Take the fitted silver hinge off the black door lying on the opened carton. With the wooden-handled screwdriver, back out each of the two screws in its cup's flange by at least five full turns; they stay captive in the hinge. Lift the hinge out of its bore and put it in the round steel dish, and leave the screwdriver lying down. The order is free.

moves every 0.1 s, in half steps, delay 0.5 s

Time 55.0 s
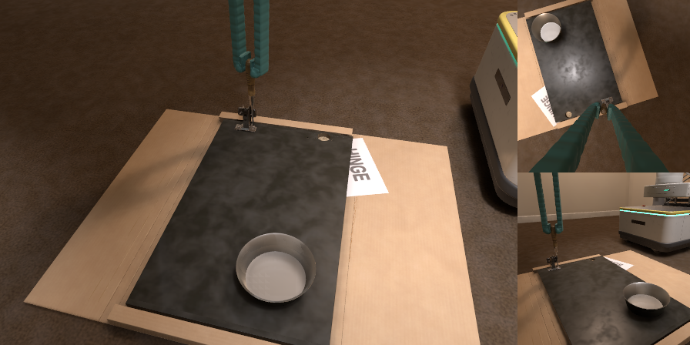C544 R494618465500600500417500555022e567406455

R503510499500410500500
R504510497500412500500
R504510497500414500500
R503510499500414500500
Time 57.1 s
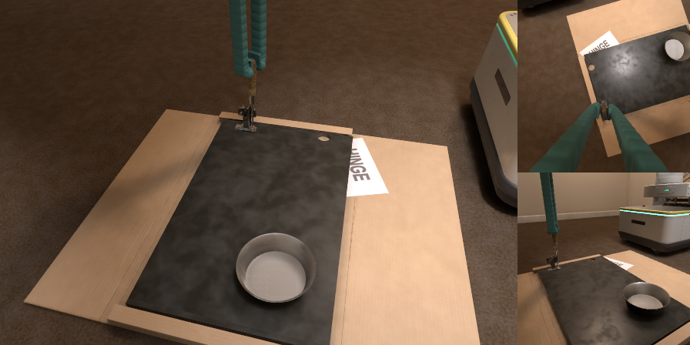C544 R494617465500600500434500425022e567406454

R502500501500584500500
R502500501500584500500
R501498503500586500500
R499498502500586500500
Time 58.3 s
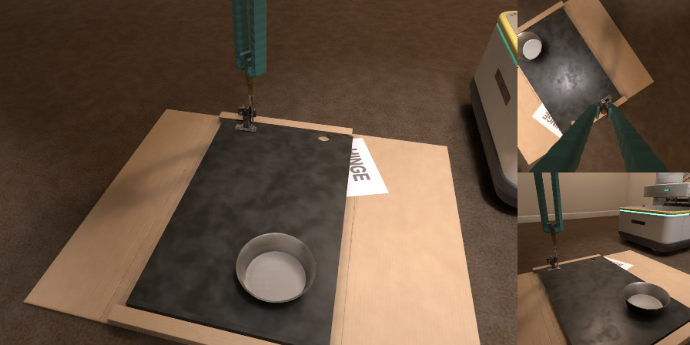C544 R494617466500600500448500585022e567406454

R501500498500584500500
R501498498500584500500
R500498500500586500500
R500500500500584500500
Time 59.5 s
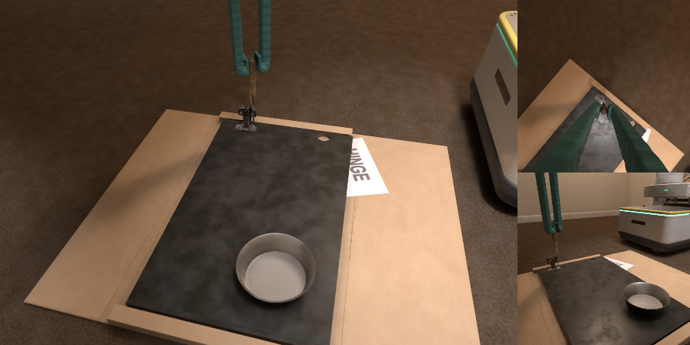C544 R495617465500600500597500526022e567406454

R498498499500582500500
R500498500500582500500
R500500500500584500500
R498500499500584500500
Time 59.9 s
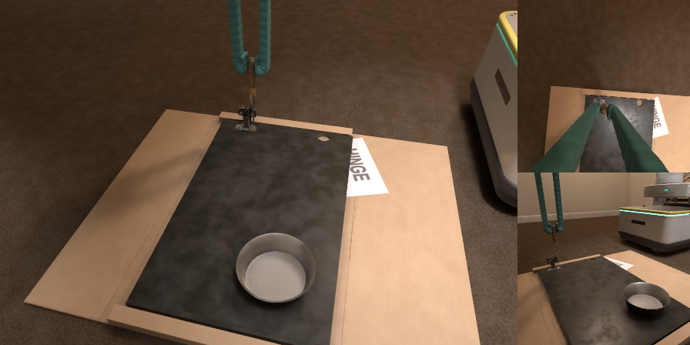C544 R495617465500600500593500464022e567406455

R498500499500580500500
R500506500500554500500
R503512499500518500500
R503510499500472500500
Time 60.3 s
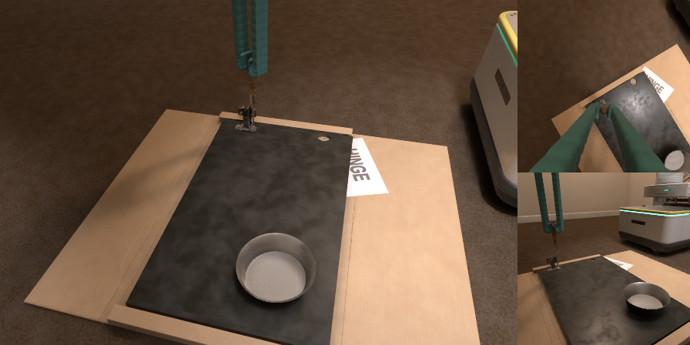C544 R495617465500600500556500417022e567406454

R504510500500436500500
R504510500500418500500
R504510500500414500500
R503510499500414500500
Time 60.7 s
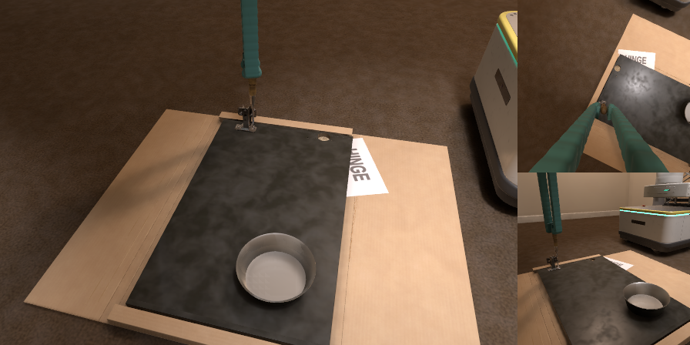C544 R494618465500600500506500400022e567406454

R502510501501414498500
R502510501501414498500
R504510502500412500500
R504510502500412500500
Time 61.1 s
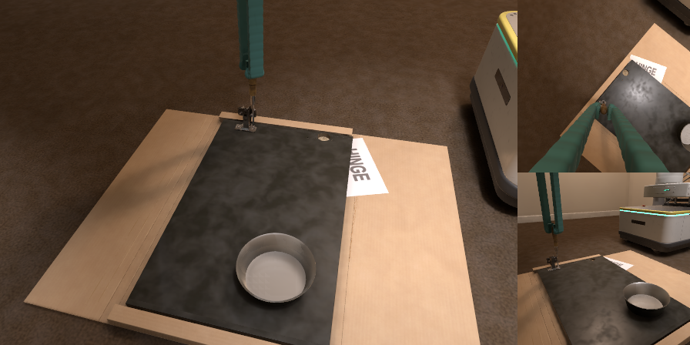C544 R495618465499600500540500408022e567406454

R502510501498412499500
R502510501499412497500
R502510501501414498500
R502510501500414500500
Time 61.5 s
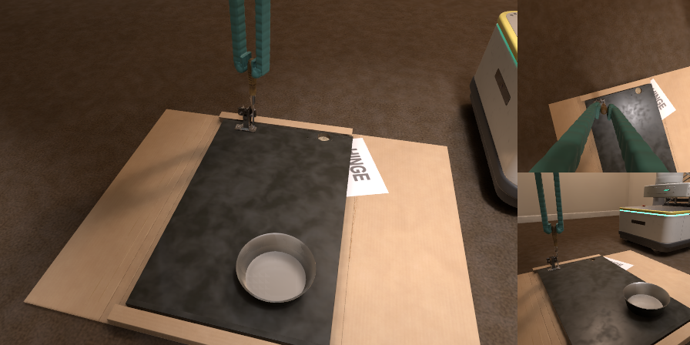C544 R495617465500600500585500448022e567406454

R502510501500414500500
R502510501500414500500
R502510501501412498500
R500510500501412498500
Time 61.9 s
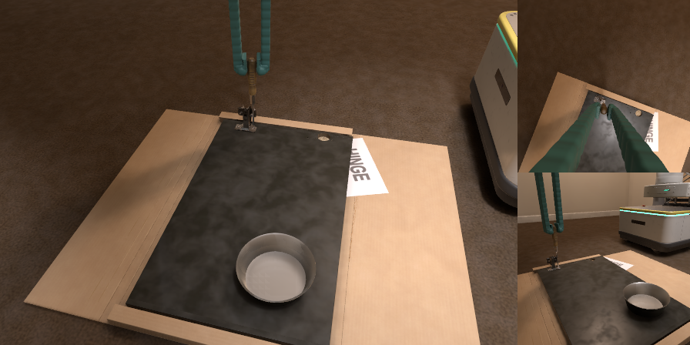C544 R495617465500600500600500508022e567406455

R502510501500412500500
R502510501500412500500
R500510500500412500500
R500510500501412498500
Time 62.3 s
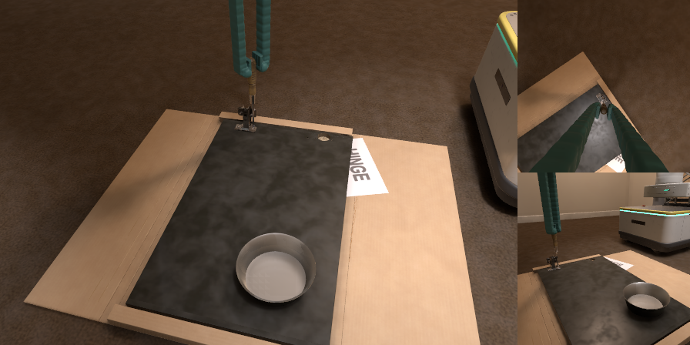C544 R495617466499600500577501563022e567406455

R501510498500412500500
R501510498502412501500
R501510498502412501500
R500510500500412500500
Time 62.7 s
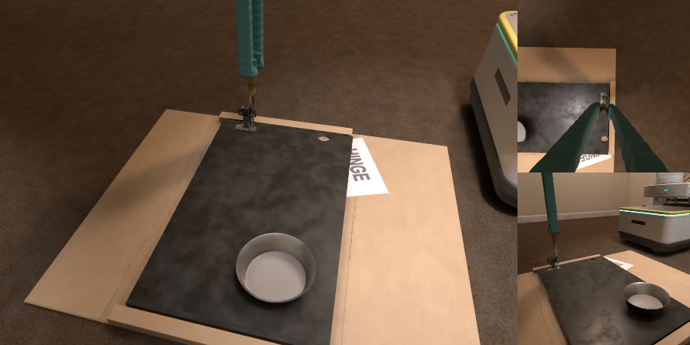C544 R495617466499600500526501597022e567406455

R502510501500412500500
R503510499500412500500
R501510498502412501500
R501510498501412498500
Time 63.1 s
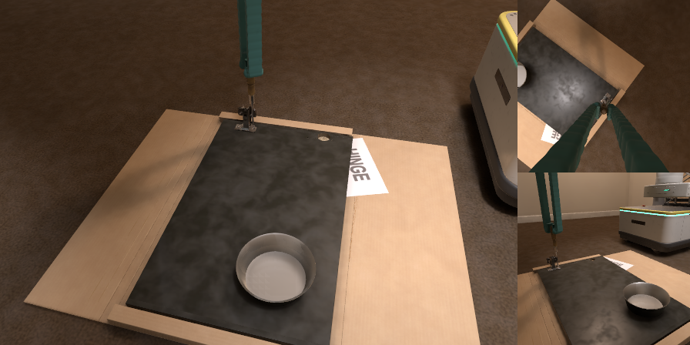C544 R494617466500600500465500593022e567406455

R501510498500412500500
R503510499500412500500
R503510499500412500500
R503510499500412500500
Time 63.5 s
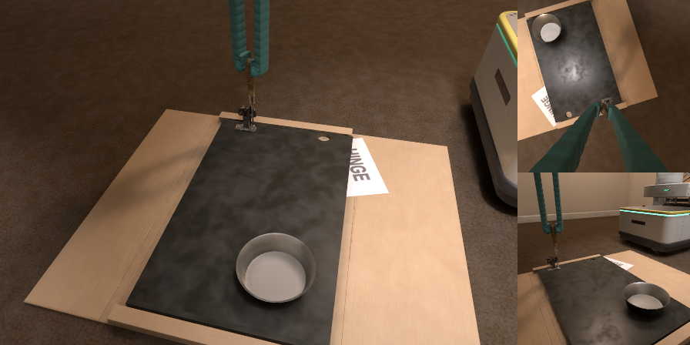C544 R494617466499600500417500555022e567406455

R504510497500412500500
R504510497500412500500
R503510499500412500500
R503510499500414500500
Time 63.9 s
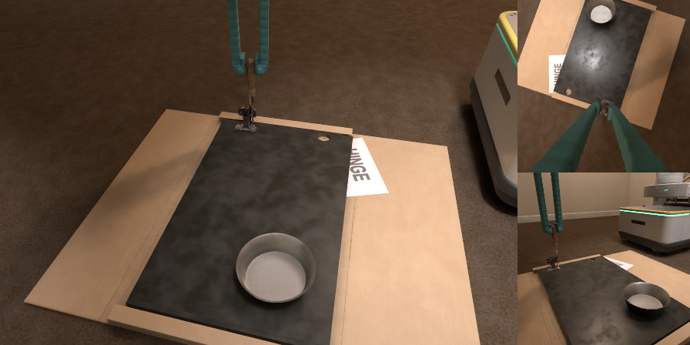C544 R494617465500600500400500496022e567406455

R503510499500416500500
R503510499500442500500
R503510499500474500500
hold
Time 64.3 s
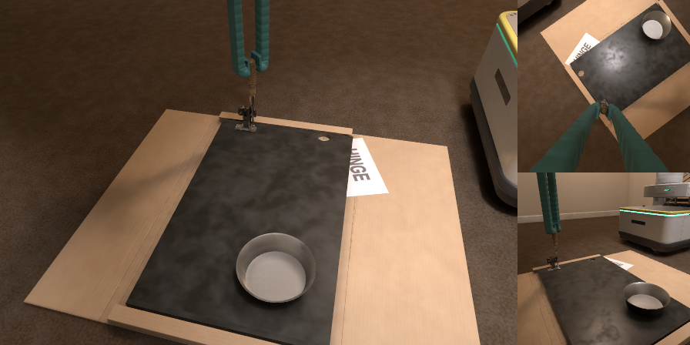C544 R494617465500600500421500438022e567406454

hold
R500504500
R500498500500504500500
R499496502500532500500
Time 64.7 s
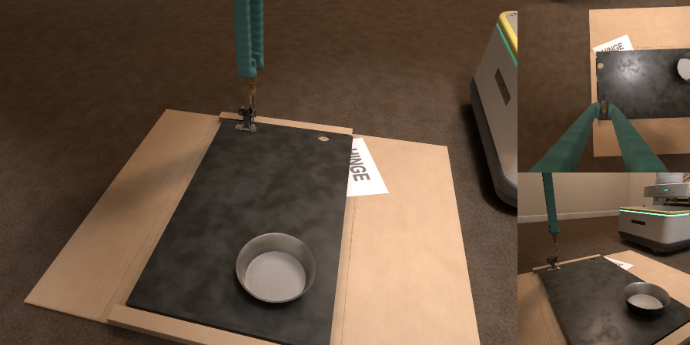C544 R494617465500600500464500407022e567406454

R497496501500564500500
R497498501500582500500
R500500500500584500500
R500500500500584500500
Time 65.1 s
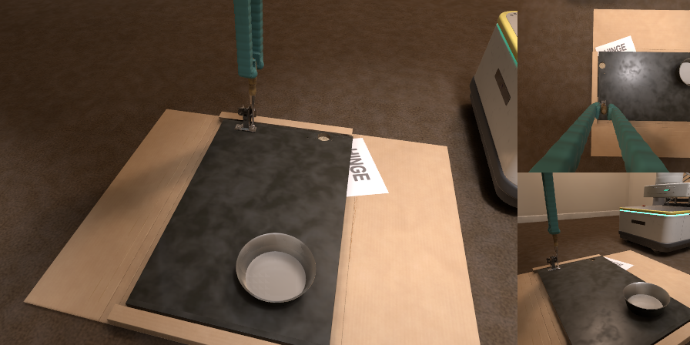C544 R494617465500600500466500406022e567406454

R499500502500584500500
R499500502500586500500
R499500502500586500500
R502500501500584500500
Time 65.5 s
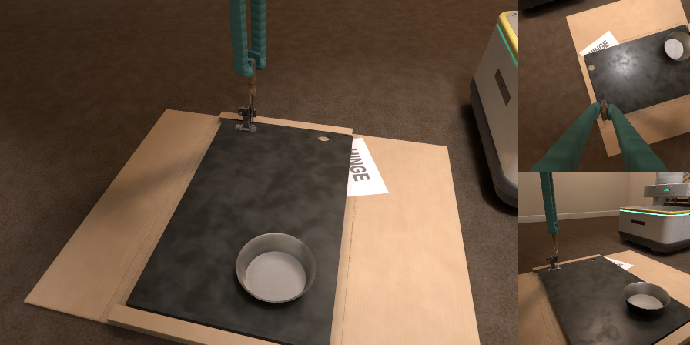C544 R494617465500600500433500426022e567406454

R502500501500584500500
R500500500500584500500
R499498502500584500500
R501500503500586500500
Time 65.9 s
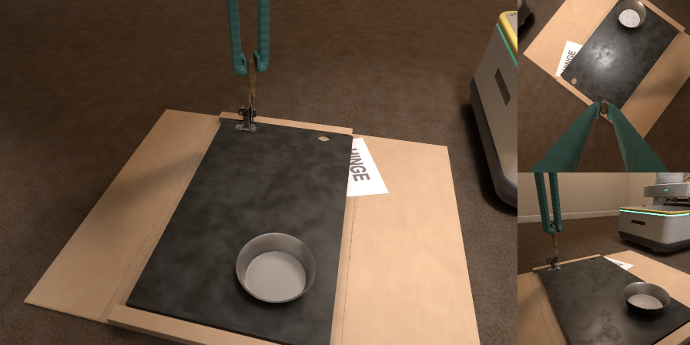C544 R494617465500600500402500479022e567406454

R502500501500586500500
R502500501500584500500
R500498500500584500500
R500500500500584500500
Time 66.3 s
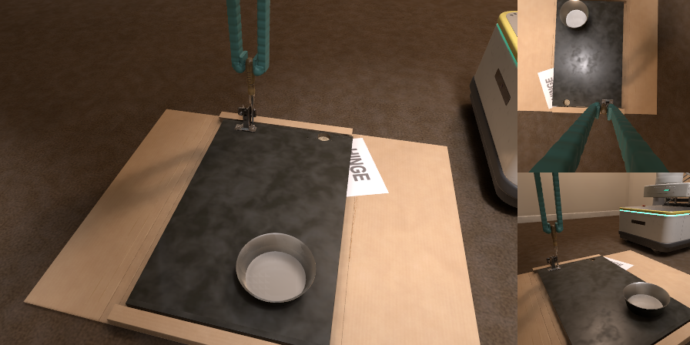C544 R494617465500600500408500540022e567406454

R502500501500584500500
R503500499500582500500
R503504499500558500500
R503510499
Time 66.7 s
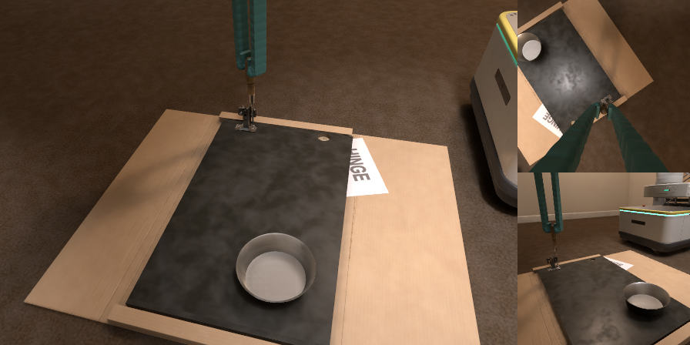C544 R494617466500600500449500586022e567406455

R502510501498476499500
R502510501498438499500
R500510500500418500500
R501510498502414501500
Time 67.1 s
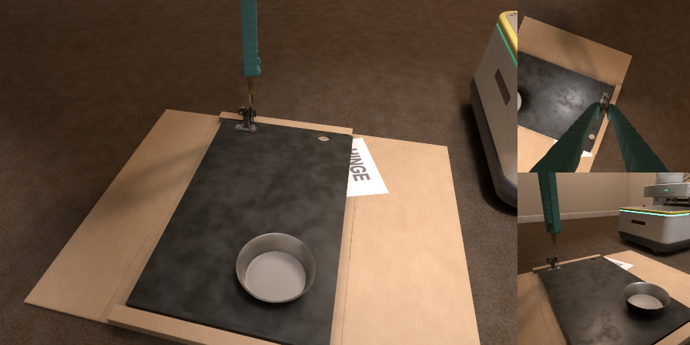C544 R494617466500600500507500600022e567406455

R501510498500414500500
R501510498501412498500
R501510498501412498500
R503510499500412500500
